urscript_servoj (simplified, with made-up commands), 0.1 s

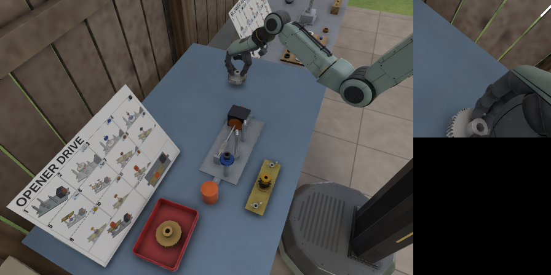R joints 22 16 94 13 -75 -20, 653 -163 69, 0 -1 -100, 100 -2 0, 19, tips 20 36 148, 31 74 150, 8 73 150, -13 48 73. Torso joints 732. Camera 366 686 778, 29 -54 -79, -91 -42 -4
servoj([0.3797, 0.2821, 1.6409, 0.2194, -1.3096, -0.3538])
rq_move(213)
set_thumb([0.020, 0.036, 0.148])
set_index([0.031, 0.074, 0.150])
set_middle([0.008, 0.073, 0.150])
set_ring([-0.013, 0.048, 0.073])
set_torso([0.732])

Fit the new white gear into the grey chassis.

servoj([0.3564, 0.2878, 1.7500, 0.2008, -1.4208, -0.3074])
rq_move(247)
set_thumb([0.022, 0.052, 0.144])
set_index([0.029, 0.066, 0.147])
set_middle([0.008, 0.065, 0.146])
set_ring([-0.013, 0.050, 0.070])
